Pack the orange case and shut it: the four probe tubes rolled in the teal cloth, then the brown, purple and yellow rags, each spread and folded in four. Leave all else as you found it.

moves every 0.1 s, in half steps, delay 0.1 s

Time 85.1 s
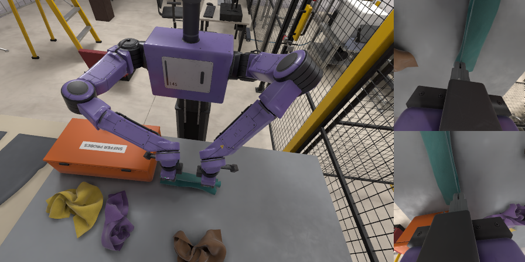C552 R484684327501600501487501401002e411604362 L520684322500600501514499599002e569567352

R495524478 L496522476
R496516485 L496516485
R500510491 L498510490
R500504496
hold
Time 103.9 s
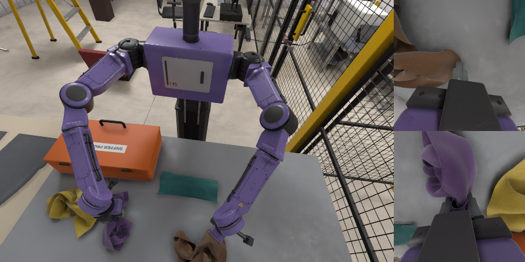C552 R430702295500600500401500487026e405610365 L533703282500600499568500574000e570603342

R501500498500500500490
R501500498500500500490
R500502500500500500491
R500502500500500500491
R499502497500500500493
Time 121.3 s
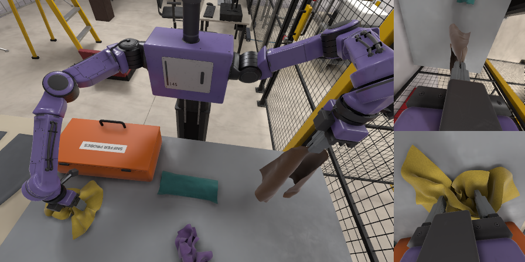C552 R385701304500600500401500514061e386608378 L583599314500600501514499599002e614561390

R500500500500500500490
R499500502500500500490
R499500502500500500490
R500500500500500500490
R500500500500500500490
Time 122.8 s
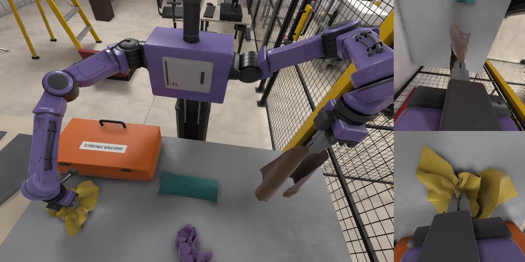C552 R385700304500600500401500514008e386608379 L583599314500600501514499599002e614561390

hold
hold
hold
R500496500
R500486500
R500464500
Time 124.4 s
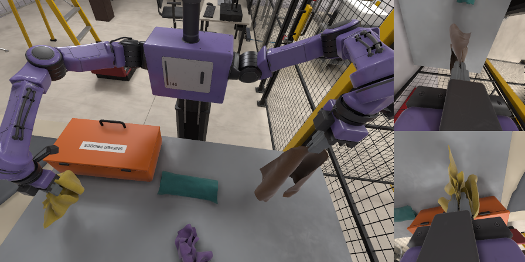C552 R389657304500600499401500512008e381586387 L583599314500600501514499599002e614561390

R597438507503472499500e515474492
R611460505503468499500e521480484
R617474506501466498500e524482478
R619484507500466500500e527484476
R621484508500466500500e530486475
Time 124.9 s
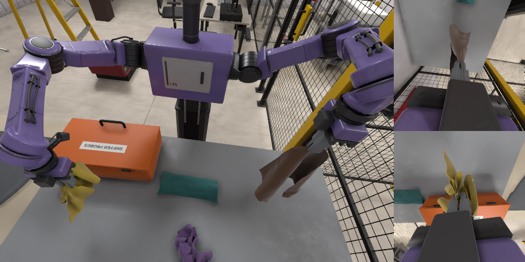C552 R412646306500600500401500489008e385581384 L583599314500600501514499599002e614561390

R621484508501466498500
R619484507501466498500
R619486507501466498500
R618486508500466500500e550488466
R619484511500464500500e550494466
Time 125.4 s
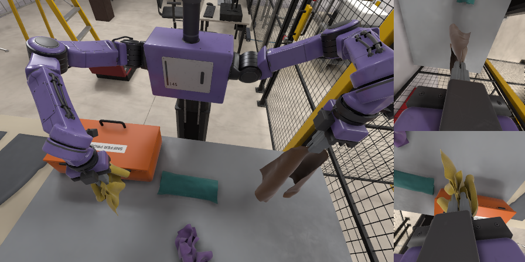C552 R439642307500600501407500463008e395577376 L583599314500600501514499599002e614561390

R616486518498462499500
R611490532499460497500
R603496548501460498500
R589500568501458498500e520492492
R577504584500458500500e507494499
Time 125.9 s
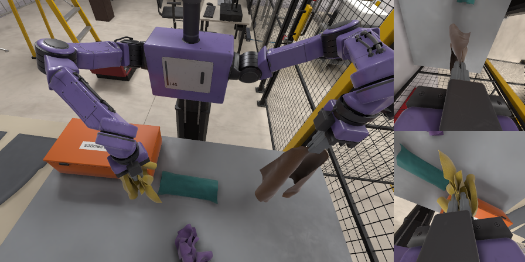C552 R462640312500600500420500440008e404576371 L583599314500600501514499599002e614561390

R564508598500458500500e496498505
R556510605501458498500e493496505
R550512609501458498500e496496505
R548512608503458499500e499496502
R547514609502458501500e508498497
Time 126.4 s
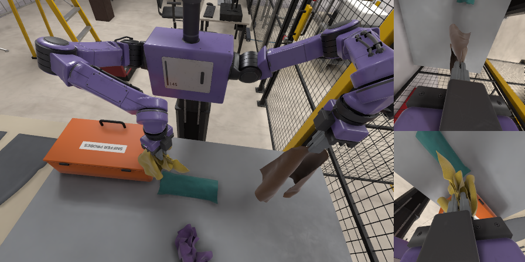C552 R479642336500600500447500415008e404574372 L583599314500600501514499599002e614561390

R548514608502458501500e514498494
R548522608501460498500e521502488
R546534602501462498500e528508483
R539558588501468498500e532522475
R530580570502474501500e533536469
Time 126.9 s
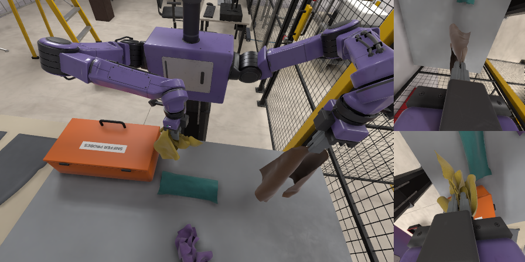C552 R490648360500600500476500403008e409575369 L583599314500600501514499599002e614561390

R520600545501482498500e531552468
R510612525501490498500e526562470
R504618511e519570474
R500618504e518574477
R497618501e518576482
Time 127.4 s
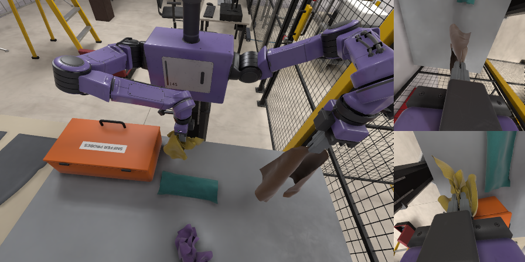C552 R493671368500600501486501401008e415589362 L583599314500600501514499599002e614561390

R498616499e520576485
R498604499e516568490
R498584499e514556494
R498558499e505538498
R498536499e507524499
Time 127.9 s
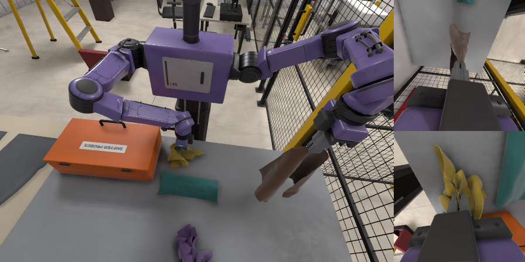C552 R493695368500600501486501401008e419603360 L583599314500600501514499599002e614561390

R498518499e500512500
R500508500
hold
hold
hold
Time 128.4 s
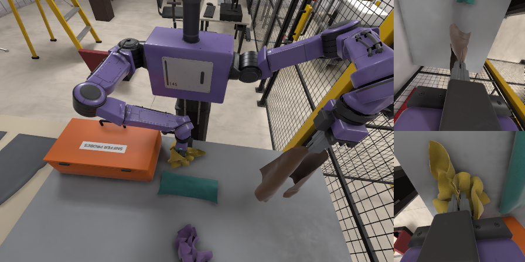C552 R493698368500600500486500401008e419604360 L583599314500600501514499599002e614561390

R498500499500498500500
hold
hold
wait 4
R500500500500500500510
R500500500500500500506
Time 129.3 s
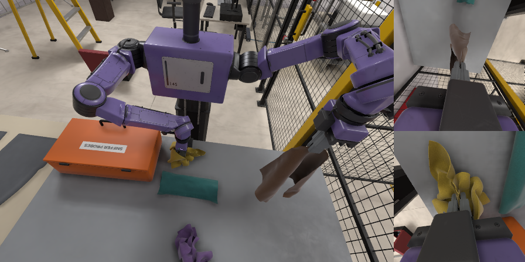C552 R493698368500600500486501401008e419604360 L583599314500600501514499599002e614561390

R500500500500500500513
R500496500
R500490500
R500484500
R498480499
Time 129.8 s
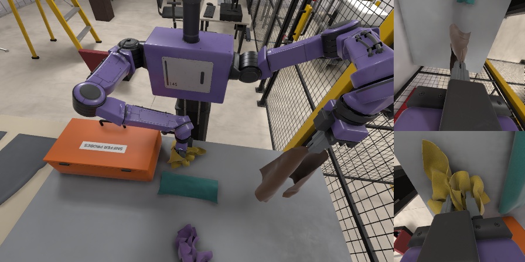C552 R493697368500600500486501401031e419603360 L583599314500600501514499599002e614561390

R497466496
R497450492500500500504e491470505
R495426487e480454508
R494406484e476442513
R485396480e469436518
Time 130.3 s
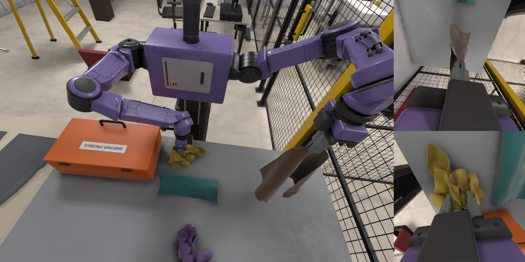C552 R492686366500600500486500401035e415595361 L583599314500600501514499599002e614561390

R477396480e464438525
R455408478502498501500e441450534
R434422477502496501503e425462544
R413438473e411474555
R404448473499496502500e408484562
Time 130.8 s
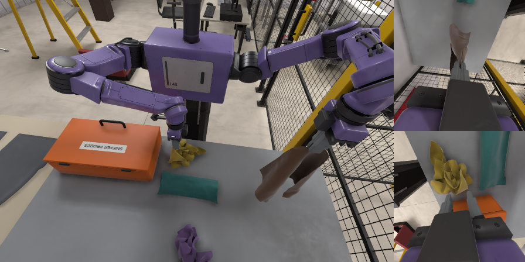C552 R485666362501600500487500401038e405585367 L583599314500600501514499599002e614561390

R400454473499496502500e409492569
R399456475499496502500e415496574
R398458477499496502500e420502579
R395462478499496502500e428510580
R392472485496496503500
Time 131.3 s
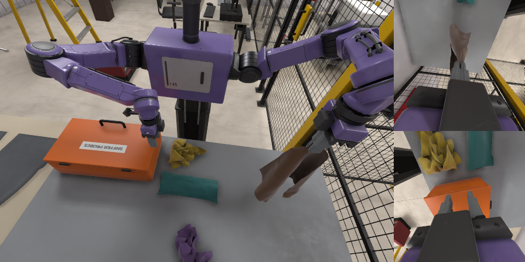C552 R461654356501600499491499400038e382584387 L583599314500600501514499599002e614561390

R388482492495496502500
R386494500492498503500
R386502505490500502500
R387506509490500502500
R387508509489500504500
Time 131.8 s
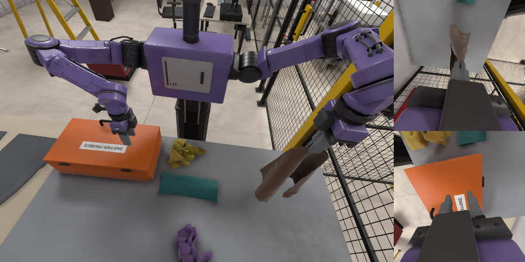C552 R439651354500600494493494400038e370589406 L583599314500600501514499599002e614561390

R386508511489500504500
R388510510489502504500
R399508511490502502500
R413508509492500503500
R437506505495500502500
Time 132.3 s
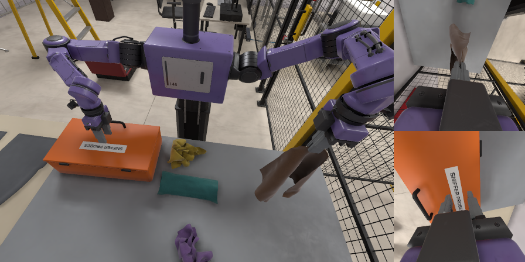C552 R414653357500599486492486401038e364602432 L583599314500600501514499599002e614561390

R459504502496500503500
R479502501
hold
hold
hold
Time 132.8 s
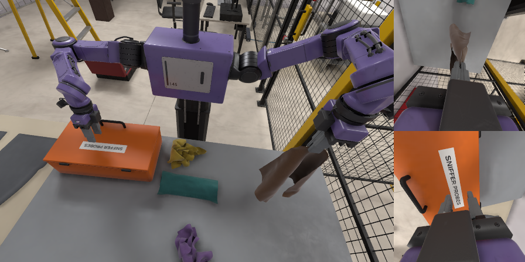C552 R405653357498598483493483402038e365606440 L583599314500600501514499599002e614561390

hold
B498500500
B490500500
R499500502 B475500500
B460500500
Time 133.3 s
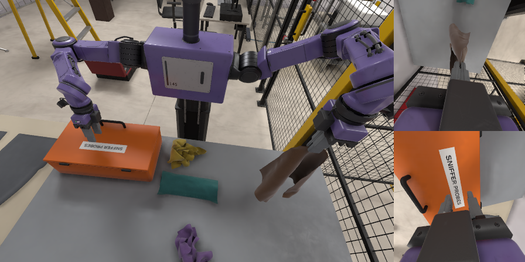C552 R405654359498599483493483402038e366606445 L583599316500600502514498599002e614561395

B451500500
B449500500
B455500500
L499502493500500500500 B466500500
B483500500
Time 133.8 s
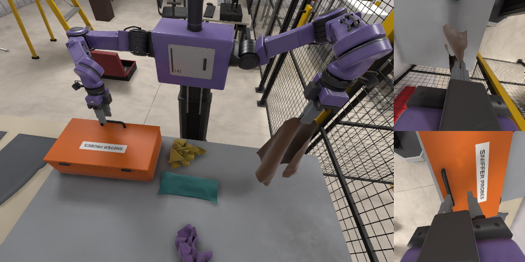C552 R408653386498598482493482402038e369606469 L587598344500600500514500599002e618561419

hold
hold
hold
hold
hold
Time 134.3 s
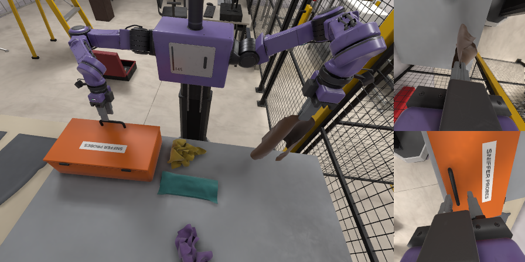C552 R408654386498599483493483402038e369606470 L587599343500600501514499599002e618561420

L500498504
hold
hold
hold
hold
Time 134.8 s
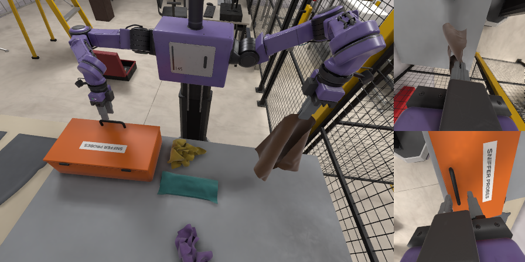C552 R408654387498599483493483402038e369606470 L587599344500600501514499599002e618561420

hold
hold
hold
hold
hold
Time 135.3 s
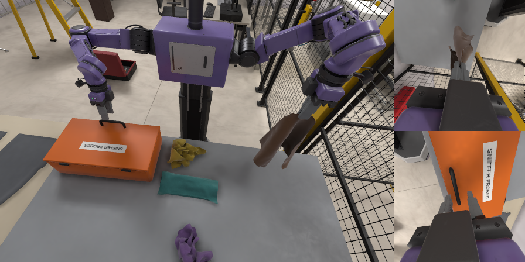C552 R408654387498599483493483402038e369606470 L587599344500600501514499599002e618561420

hold
hold
hold
hold
hold
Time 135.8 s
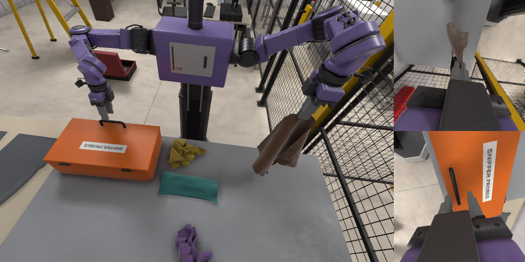C552 R408654387498598483493483402038e369606470 L587599344500600501514499599002e618561420

hold
hold
hold
hold
hold
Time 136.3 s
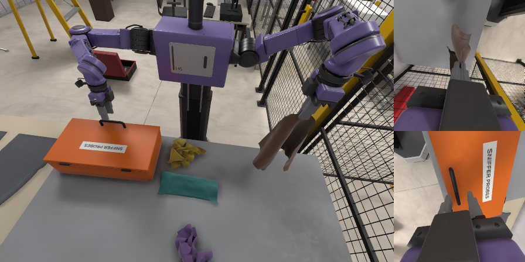C552 R408654387498599483493483402038e369606470 L587599344500600501514499599002e618561420

hold
hold
hold
hold
hold
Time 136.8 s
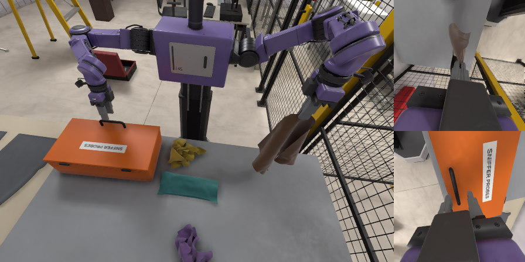C552 R408654387498599483493483402038e369606470 L587599344500600501514499599002e618561420

hold
hold
hold
hold
hold
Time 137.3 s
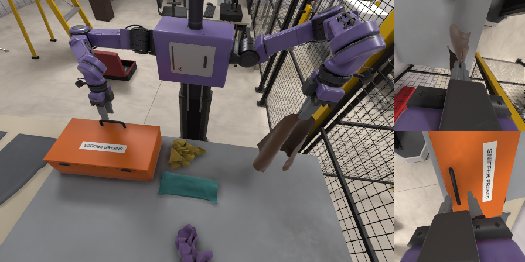C552 R408654387498599483493483402038e369606470 L587599344500600501514499599002e618561420

hold
hold
hold
hold
hold
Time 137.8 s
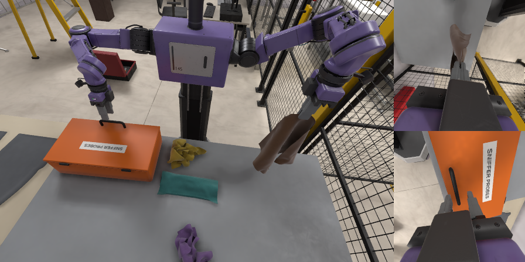C552 R408654387498599483493483402038e369606470 L587599344500600501514499599002e618561420

hold
hold
hold
hold
hold
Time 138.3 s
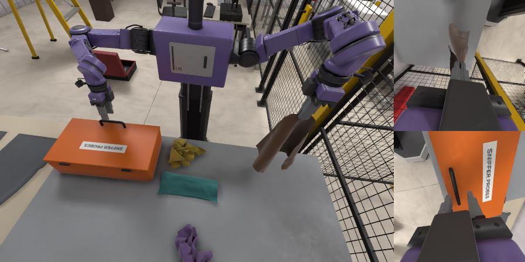C552 R408654387498599483493483402038e369606470 L587599344500600501514499599002e618561420

hold
R500504500
R499510502
R501520503
R500532504500500500496
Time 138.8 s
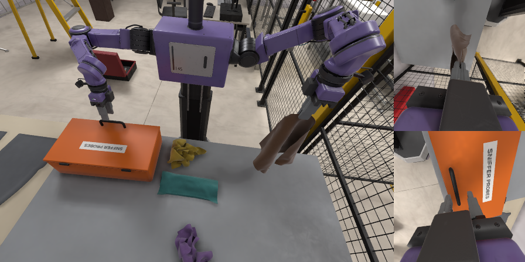C552 R408655387498599483493483402038e369607470 L587599344500600501514499599002e618561420

R501544503
R501552503500502500496
R500552500
R499544497
R500530496
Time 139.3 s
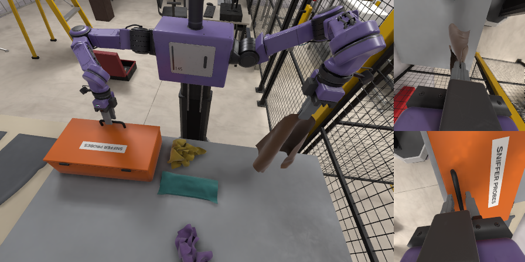C552 R409665388498599483492483402030e369607470 L587599344500600501514499599002e618561420

R500518496
R501508498
hold
hold
hold
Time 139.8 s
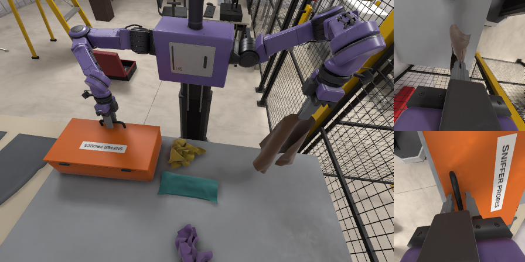C552 R409668387498599483492483402030e369607469 L587599344500600501514499599002e618561420

hold
R500500500498498499495
hold
R500500500498500499495
hold
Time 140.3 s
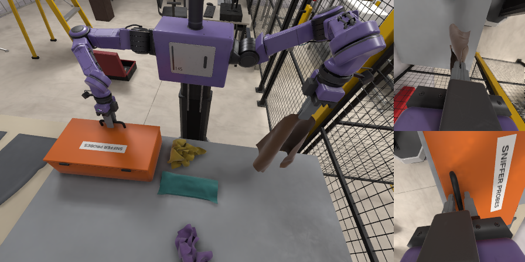C552 R409668387499598482492482402019e369607470 L587599344500600501514499599002e618561420

R500500500500500500495
hold
R500500500500500500495
hold
R500500500500500500497
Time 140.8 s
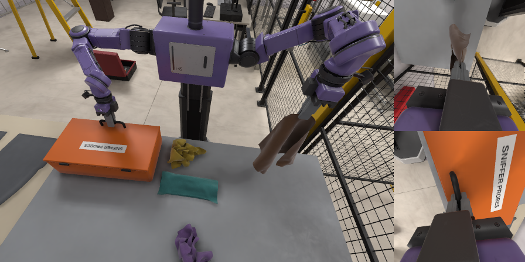C552 R409668387499598482492482402011e369607470 L587599344500600501514499599002e618561420

hold
R500500500500500500497
R500500500500500500497
R500500500500500500497
R500500500500500500505
